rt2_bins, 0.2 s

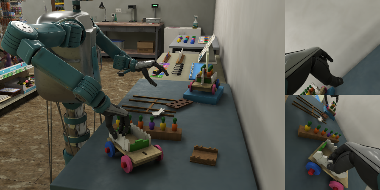R 253 -552 943, 3 0 -100, 87 49 3, 3, tips 14 36 124, 23 54 125, 6 55 125. L 452 -162 1041, 67 -24 -70, -66 25 -71, 43, tips 15 -7 124, 15 -86 126, 6 -43 74. Base. Camera 285 -1472 1403, 6 95 -32, 100 -6 0

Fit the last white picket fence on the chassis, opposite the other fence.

0 128 128 127 128 128 128 255 130 140 121 127 122 125 127 122 124 128 128 128 128 128 128 142 128 128 128 128 128 128 128 128 128 128 128 128
